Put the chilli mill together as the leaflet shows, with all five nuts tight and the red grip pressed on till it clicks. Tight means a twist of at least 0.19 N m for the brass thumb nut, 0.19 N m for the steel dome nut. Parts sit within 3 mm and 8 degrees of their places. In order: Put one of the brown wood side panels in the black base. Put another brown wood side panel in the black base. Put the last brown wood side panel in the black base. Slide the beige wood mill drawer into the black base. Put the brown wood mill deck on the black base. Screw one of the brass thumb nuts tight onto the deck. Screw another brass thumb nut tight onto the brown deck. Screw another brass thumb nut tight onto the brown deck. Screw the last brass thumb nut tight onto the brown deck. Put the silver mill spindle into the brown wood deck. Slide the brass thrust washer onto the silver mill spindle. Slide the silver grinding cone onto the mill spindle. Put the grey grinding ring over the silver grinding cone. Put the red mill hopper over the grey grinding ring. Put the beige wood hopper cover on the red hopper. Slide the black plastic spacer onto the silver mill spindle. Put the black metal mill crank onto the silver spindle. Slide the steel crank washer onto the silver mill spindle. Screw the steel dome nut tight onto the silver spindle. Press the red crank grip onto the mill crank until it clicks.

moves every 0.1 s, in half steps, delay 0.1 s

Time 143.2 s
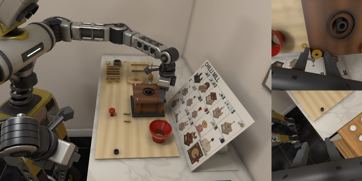C536 R461623342518587547594500465042e381583304 L540648443500600500526500596037e485591490

L483474516500470500500
L476478524500450500500
L470484530500436500500
L464494536500428500500
L462500537498424501500e485494558
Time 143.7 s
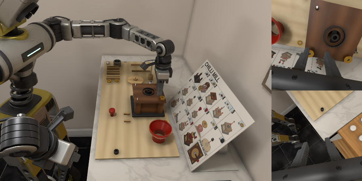C536 R461623342518586547594500465042e381583304 L535641448501600500490500599037e484588500

L460502538498422501500
L462500537501420502500
L462500537501420502500
L461502536498422501500
L460502536498422501500
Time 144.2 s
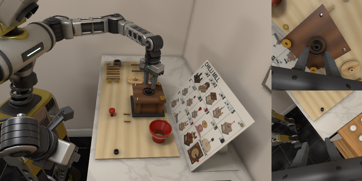C536 R461623342518586547594500465042e381582304 L524641459501600500425500567037e479587515

L460502538501422502500
L462502537501422502500
L462502537500422500500
L460502538500422500500
L460502536500422500500e467498539
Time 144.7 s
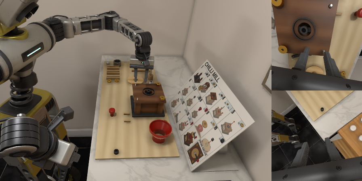C536 R461623342518586547594500465042e381582304 L514642468501600500400501506037e472588528

L461504536498422501500e467496537
L462506537498422501500e464498536
L462512537501422502500
L462514537501422502500
L460516538500422500500
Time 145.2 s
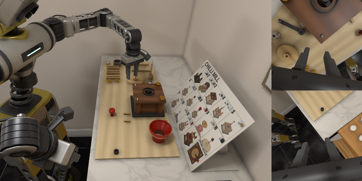C536 R461623342518586547594500465042e381583304 L503644479500600500427500431037e463588539

L460518538500422500500
L462518537500422500500
L462518537500422500500
L462516537500422500500
L462516537498422501500
